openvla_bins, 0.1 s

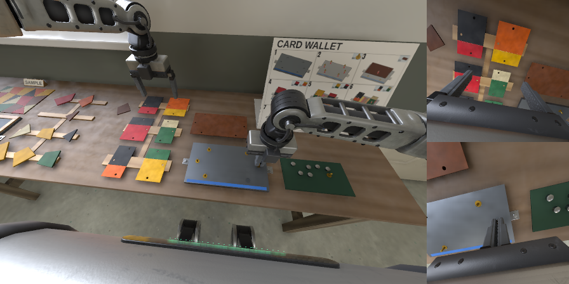R 144 62 442, 0 59 81, 99 9 -7, 3. L -192 -174 509, 0 59 81, 99 9 -7, 106. Base. Head 5 54. Camera 434, 0 -59 -81

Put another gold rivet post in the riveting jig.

128 128 128 128 128 128 1 128 128 128 128 128 128 246 128 128 128 128 128
